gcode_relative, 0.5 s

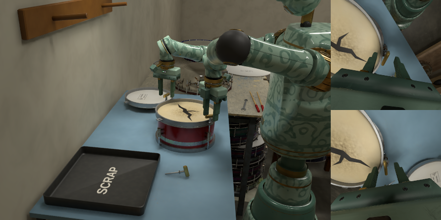R 557 -99 163, -1 0 -100, 94 -33 -1, 46. L 361 101 160, 0 -1 -100, -62 78 -1, 47. Base. Camera 388 1234 649, 12 -91 -39, -99 -14 2

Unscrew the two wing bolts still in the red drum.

T1 G91 G1 X-0.2 Y0.4 Z0.5 A-0.1 B-0.2 C0.4 S59.7
T2 G91 G1 X0.0 Y-0.3 Z-0.6 A0.2 B-0.1 C0.4 S59.5
